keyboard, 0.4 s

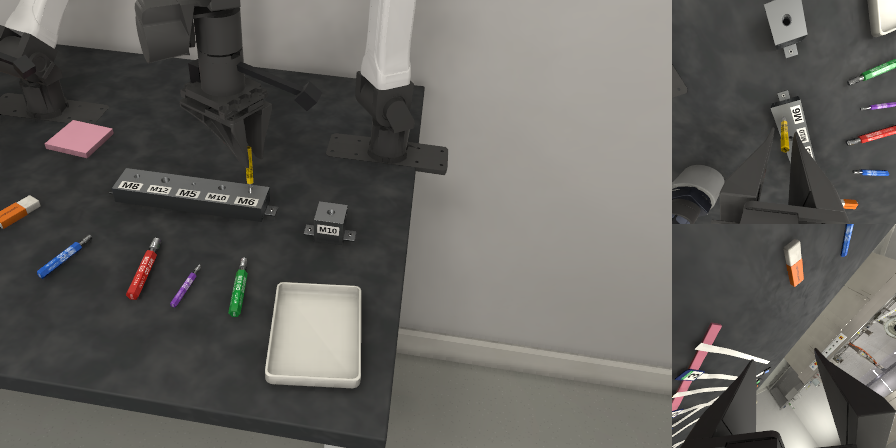R -522 478 717, -9 66 -75, 66 -53 -54, 75. L -96 495 699, 1 100 -2, -60 -1 -80, 25. Camera 585, 3 66 75, 100 -4 0

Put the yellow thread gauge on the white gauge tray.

L> a4 r1 s1 e40 x25
